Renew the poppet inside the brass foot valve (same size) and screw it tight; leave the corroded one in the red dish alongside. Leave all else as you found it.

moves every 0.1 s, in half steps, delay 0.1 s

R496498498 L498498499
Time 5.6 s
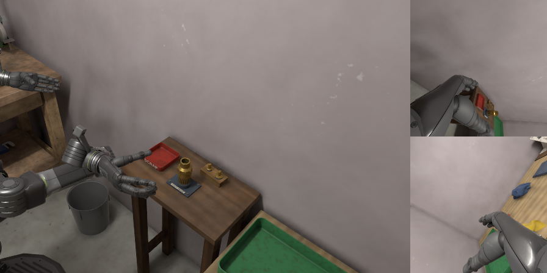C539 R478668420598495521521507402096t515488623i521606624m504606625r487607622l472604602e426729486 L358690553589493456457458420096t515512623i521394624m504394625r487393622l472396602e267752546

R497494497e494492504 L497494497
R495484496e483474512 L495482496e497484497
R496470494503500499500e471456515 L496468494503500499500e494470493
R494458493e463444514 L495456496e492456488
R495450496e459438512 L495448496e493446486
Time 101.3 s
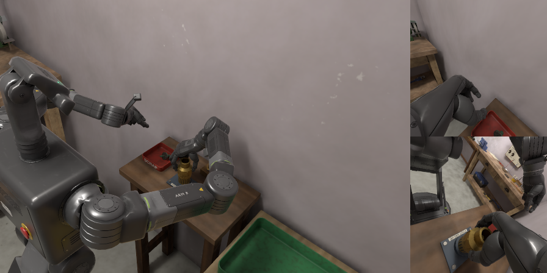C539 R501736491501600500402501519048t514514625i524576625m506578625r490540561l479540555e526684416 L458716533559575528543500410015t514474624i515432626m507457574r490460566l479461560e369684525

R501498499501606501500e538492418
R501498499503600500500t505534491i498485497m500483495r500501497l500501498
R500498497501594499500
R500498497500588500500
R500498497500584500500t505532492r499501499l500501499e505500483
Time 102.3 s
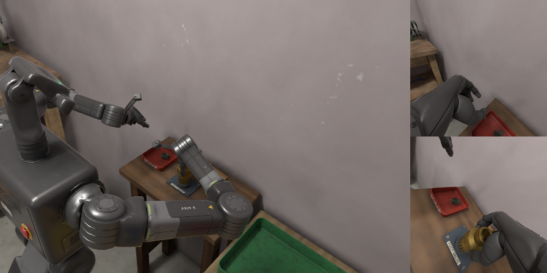C539 R502736491499600500529500596048t515514624i524577625m506578625r490542556l478542551e535685397 L458716533559575528543500410015t514474624i515432626m507457574r490460566l479461560e369684525

R500498497499620499500
R500498497499612499500t502520497i499490499m499490498
R499498499499596499500t500504500i500498500m500498500
R499498499497572497500t500499500i500501500m500501500e460512558
R498498496499544499500t500499500i500502500m500502500
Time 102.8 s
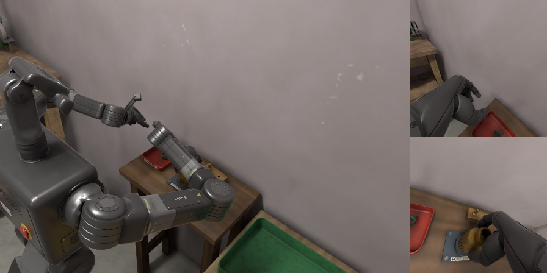C539 R502736491499600501594501535050t514513625i524577626m506579625r490543556l478542551e525691415 L458715533559575528543500410015t514474624i515432626m507457574r490460566l479461560e369684525

R500498497499508499500t501499500i500502500m500502500e499478513
R500498497499466499500t501498500i500502500m500502500e523468481
R500496497499430499500t501493500i500507500m500507500r500498502l500499501
R501498496499402501500t500495500m500506500r500499504l500499503
R500498497501388501500t500497500m500502500r500498507l500499503
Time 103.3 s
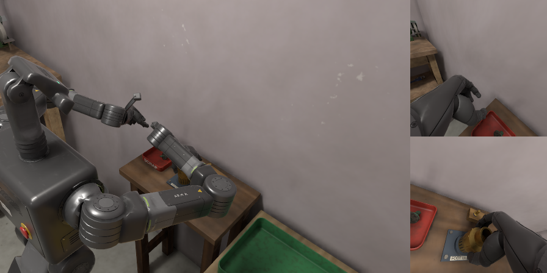C539 R502736491500600500585500553061t515508625i524583626m506585625r490542557l478541552e526687415 L458715533559575528543500410015t514474624i515432626m507457574r490460566l479461560e369684525

R500498497501382501500t500501500i500501500l501498506
R499498499501386501500r500500504l500500503
R500498500500396500500r500500503l500500503
R500498500501406501500r500500503l500500502
R499496499501412501500r500500503l500500502
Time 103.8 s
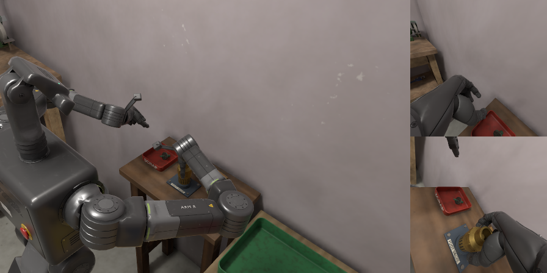C539 R502736491500600499505501600063t515508625i524586626m506586625r490541564l478540557e535683397 L458715532559575528543500410015t514474624i515432626m507457574r490460566l479461560e369684525

R500496500501416501500r500499503
R499496499503418500500l501500501
R497498500501416501500r500499500
R497498497500412500500r500500499
R497498497500406500500
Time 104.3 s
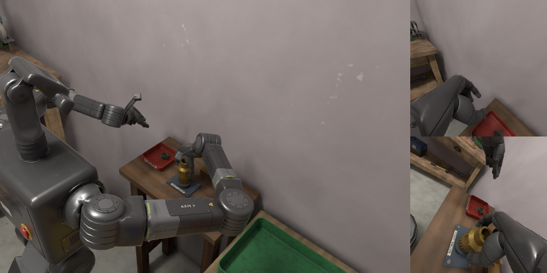C539 R502736491500600500437500578062t515508625i524586626m506586625r490540567l479540559e535682397 L458715532559575528543500410015t514474624i515432626m507457574r490460566l479461560e369684525

R497498497500396500500
R497498497500390500500
R497496497501402501500
R497496497500424500500t500503500i500497500m500497500
R498498496501452499500t500509500i500491500m500491500
